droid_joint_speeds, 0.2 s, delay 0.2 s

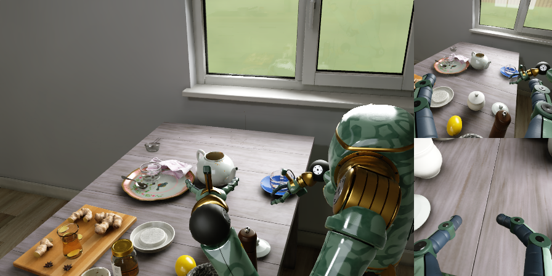R joints -25 -5 32 136 45 -65 46, 280 -243 92, 79 17 -59, 24 -97 4, 32, tips 0 -25 97, 0 17 96. L joints 20 39 19 127 -68 76 -118, 333 159 375, 32 -94 -13, -95 -32 2, 83, tips 0 50 96, 0 -49 97. Torso joints 376. Camera 88 799 786, 33 -85 -41, -94 -35 -5

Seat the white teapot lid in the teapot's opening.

[0.09, 0.13, -0.44, -0.03, -0.05, -0.28, -0.18, 0.45, 0.000, 0.000, 0.000, 0.000, 0.000, 0.000, 0.00, 0.00, 0.00, 0.00, 0.00, 0.00, 0.00, 0.00, 0.000, 0.000, 0.000, 0.000, 0.000, 0.000, -0.001]
